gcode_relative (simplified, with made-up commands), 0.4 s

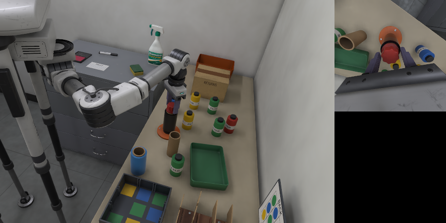R 679 -155 151, 0 -1 -100, -15 99 0, 54. Base. Camera 366 -893 742, 29 74 -61, 95 -29 11

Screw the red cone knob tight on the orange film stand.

G91 G1 X0.0 Y0.0 Z0.0 A0.0 B0.0 C0.1 S3.7
